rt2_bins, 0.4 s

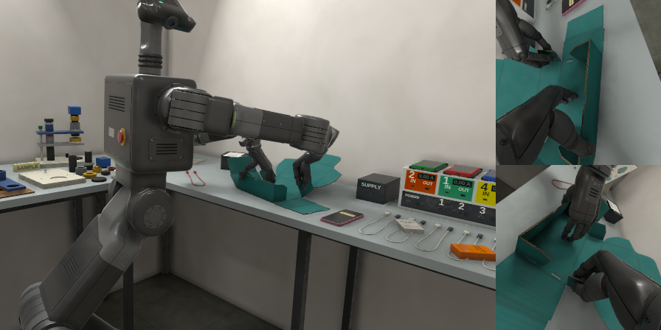R 576 -38 51, 7 -6 -100, -2 100 -7, 0, tips 15 39 124, 23 51 125, 4 52 124, -13 52 122, -27 51 109. L 463 110 35, -12 34 -93, -66 67 33, 96, tips 15 8 122, 21 -104 125, 4 -107 125, -13 -106 122, -28 -104 102. Base. Camera -407 -1064 395, 57 80 -19, 82 -57 5

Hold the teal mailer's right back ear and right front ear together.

0 119 127 126 122 95 132 254 128 128 128 128 127 128 128 128 128 128 128 128 128 127 127 128 128 128 128 128 128 0 128 128 128 128 128 128 128 128 128 128 128 128 128 128 128 128 128 128
